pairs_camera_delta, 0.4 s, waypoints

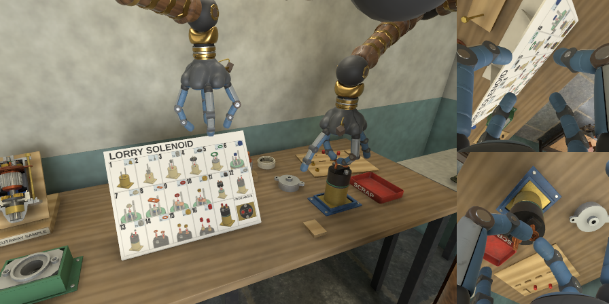R 349 30 840, 3 90 43, -32 -40 86, 10, tips 0 -14 163, 121 0 174, 0 15 162, -122 0 175. L -57 -81 751, 3 90 43, 99 -9 13, 83, tips 0 51 179, 52 0 179, 0 -51 178, -52 0 179. Base. Camera 569, -3 -90 -43

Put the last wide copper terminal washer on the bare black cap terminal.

R: position x=+1 y=+5 z=+3 rotation rx=+0.0 ry=+0.1 rz=+0.0 grip=-10 thumb thumb_x=+0 thumb_y=+3 thumb_z=-2 index index_x=+0 index_y=+0 index_z=+0 middle middle_x=+0 middle_y=-4 middle_z=-3 ring ring_x=+0 ring_y=+0 ring_z=+0 | L: position x=+0 y=+0 z=+0 grip=+1 index index_x=-1 index_y=+0 index_z=+0 middle middle_x=+0 middle_y=+0 middle_z=+0 ring ring_x=+0 ring_y=+0 ring_z=+0 | base forward=+0 left=+0 turn_left=+0.0
